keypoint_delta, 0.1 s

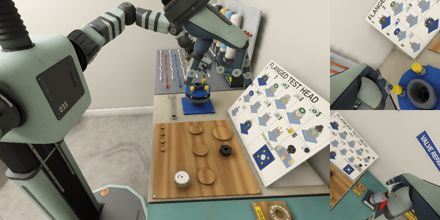R 80 146 277, -1 100 0, 99 1 -12, 61, tips 13 -11 103, 13 89 104, 5 37 62, -9 34 56. L 176 419 854, 0 100 0, -100 0 -1, 0, tips 17 -37 68, 15 -38 104, 5 -37 63, -8 -34 55. Base. Camera 573, -4 59 81, 100 6 0

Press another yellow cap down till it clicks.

R500500500505500500496500501t500500500i500499501m500500500r500500500 L500504500499501500499501500t501500500i499500500m500500500r500500500 B500500500
